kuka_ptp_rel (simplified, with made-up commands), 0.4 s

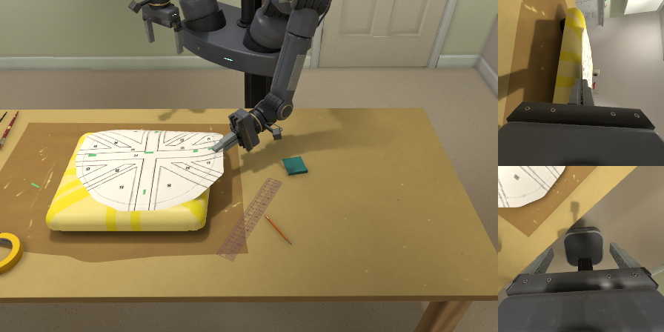R joints -46 35 -16 95 -9 62 37, 415 2 988, 0 0 -100, 0 -100 0, 110. L joints 35 52 -2 103 124 59 -97, 591 338 848, 94 -27 -21, 16 -20 97, 2. Torso joints 500. Camera 1275 929 1626, -60 -42 -68, -58 82 0

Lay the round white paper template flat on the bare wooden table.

L: PTP_REL {A1 -5.69, A2 -15.25, A3 -2.43, A4 4.16, A5 -1.78, A6 -15.29, A7 4.72}
L: GRIP(0.0)
